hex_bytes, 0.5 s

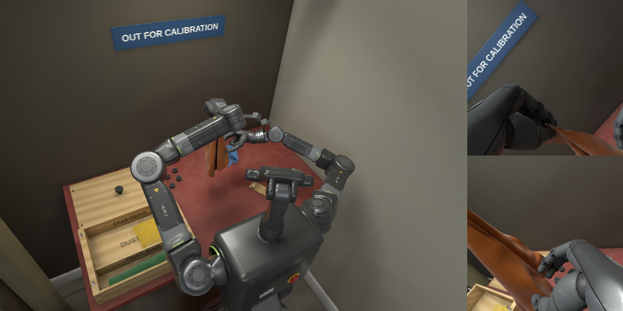R 46 885 964, -72 43 -55, -61 0 79, 31, tips 15 24 124, 24 69 125, 6 70 126, -10 40 64, -21 39 59. L -12 713 937, -27 89 36, 22 42 -88, 0, tips 16 -41 125, 25 -51 126, 5 -48 126, -10 -43 56, -22 -42 51. Base. Camera 2026, 6 69 72, 100 -9 0

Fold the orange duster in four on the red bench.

7C87F27BC7FC8327FDAC58008008008008008008008008008007FF80E800800800800800800800800800FFF800800800800800800800800800800800800800800800800800800
